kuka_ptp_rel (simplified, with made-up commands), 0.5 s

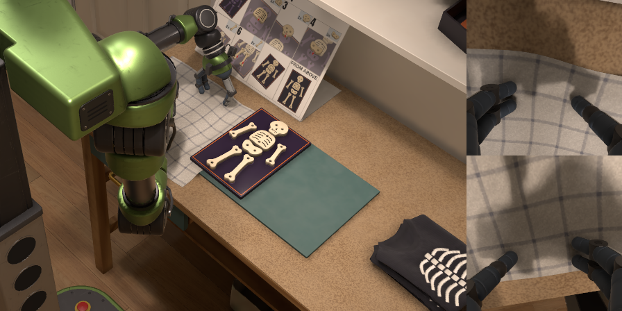R joints -42 9 94 26 -72 137, 418 138 817, 1 0 -100, -12 -99 0, 63, tips 0 -40 146, 12 40 146, -12 40 146. L joints -2 35 53 40 -85 93, 676 128 817, 1 0 -100, 5 -100 0, 64, tips 0 41 145, 12 -40 146, -12 -40 146. Torso joints 627. Base. Camera -484 -903 2248, 53 43 -73, 69 -72 7

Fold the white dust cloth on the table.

R: PTP_REL {A1 2.58, A2 -2.59, A3 3.24, A4 1.22, A5 -1.69, A6 -2.05}
R: GRIP(68.2)
R: SET_thumb({thumb_x 0.0, thumb_y -1.9, thumb_z -0.1})
R: SET_index({index_x 0.0, index_y 1.6, index_z -0.6})
R: SET_middle({middle_x 0.0, middle_y 1.3, middle_z 0.5})
L: PTP_REL {A1 -2.47, A2 0.31, A3 -0.51, A4 -0.16, A5 1.72, A6 1.80}
L: GRIP(67.7)
L: SET_thumb({thumb_x 0.0, thumb_y 1.3, thumb_z 0.7})
SET_base({forward 0.0, left 0.1, turn_left 0.04})
